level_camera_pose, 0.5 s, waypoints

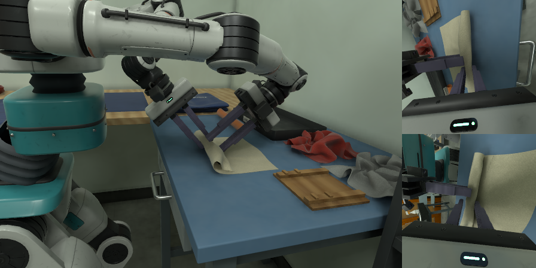R 46 233 645, -73 65 -19, 63 76 17, 36. L 15 238 674, 61 77 16, -75 63 -19, 20. Base. Camera 1087, 1 31 95, 100 -3 0
R512558411427565481563576517036 L504559418561577516425563481020 B500500500

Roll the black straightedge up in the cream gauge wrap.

R516553410432572487570569519036 L504559418559579516424561480010
